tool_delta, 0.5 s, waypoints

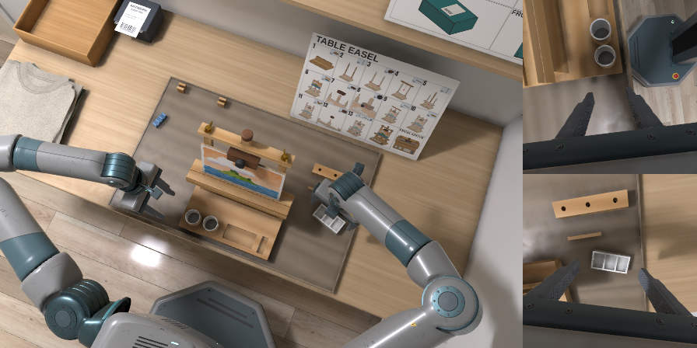R 201 1365 283, 0 100 0, 78 0 -62, 114. L -277 1363 309, 25 96 -10, -37 0 -93, 62. Camera 1455, 0 96 28, 100 0 0

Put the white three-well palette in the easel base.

R498501559500500503500 L498500500500499500500
